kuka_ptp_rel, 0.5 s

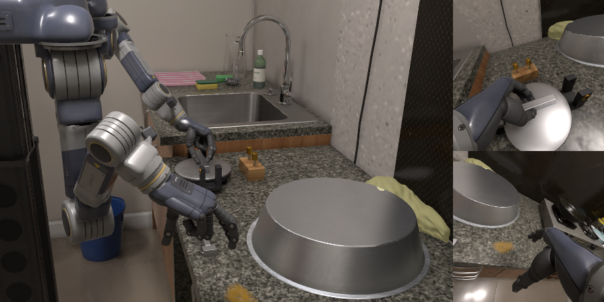R joints 76 6 -9 131 38 -107 -30, 293 -398 158, 11 6 -99, 96 -26 9, 96, tips 15 -12 123, 24 105 124, 6 106 125, -10 40 66, -22 39 59. L joints 82 86 -141 120 -11 -23 123, 371 223 57, 7 -42 -90, -99 -12 -3, 13, tips 16 -31 124, 24 -59 126, 7 -59 125, -10 -43 56, -22 -42 50. Torso joints 640. Base. Camera 215 -1152 617, 15 92 -36, 99 -16 1

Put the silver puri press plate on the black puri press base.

R: PTP_REL {A1 -2.54, A2 -4.01, A3 -0.99, A4 -0.62, A5 8.60, A6 0.19, A7 -2.84}
R: GRIP(68.9)
R: SET_thumb({thumb_x 0.3, thumb_y 18.3, thumb_z 1.2})
R: SET_index({index_x 0.5, index_y -20.0, index_z 1.4})
R: SET_middle({middle_x 0.2, middle_y -17.5, middle_z 0.0})
L: PTP_REL {A1 -0.13, A2 -0.46, A3 -0.08, A4 -0.41, A5 -0.08, A6 -0.01, A7 -0.12}
L: GRIP(16.7)
L: SET_thumb({thumb_x -4.0, thumb_y 22.7, thumb_z 7.3})
L: SET_index({index_x 2.3, index_y -12.2, index_z 3.2})
L: SET_middle({middle_x 0.4, middle_y -11.4, middle_z 4.3})
